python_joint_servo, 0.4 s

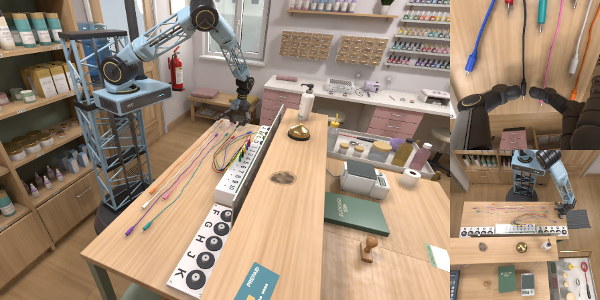R joints -23 54 34 103 -39 40 -113, 475 488 24, -9 -2 -100, -97 -20 9, 13, tips 0 -19 158, 30 125 157, 0 18 160, -30 121 160. Torso joints 591. Camera 1168 -727 682, -46 72 -52, 83 56 4
arm.servo_j([-0.408, 0.943, 0.586, 1.797, -0.675, 0.694, -1.980])
arm.gripper.move(0.013)
arm.move_thumb(0.000, -0.019, 0.158)
arm.move_index(0.030, 0.125, 0.157)
arm.move_middle(0.000, 0.018, 0.160)
arm.move_ring(-0.030, 0.121, 0.160)
torso.move(0.591)

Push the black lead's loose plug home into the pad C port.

arm.servo_j([-0.416, 0.959, 0.573, 1.795, -0.688, 0.675, -1.972])
arm.move_thumb(0.000, -0.019, 0.157)
arm.move_index(0.030, 0.124, 0.157)
arm.move_middle(0.000, 0.017, 0.160)
arm.move_ring(-0.030, 0.125, 0.156)
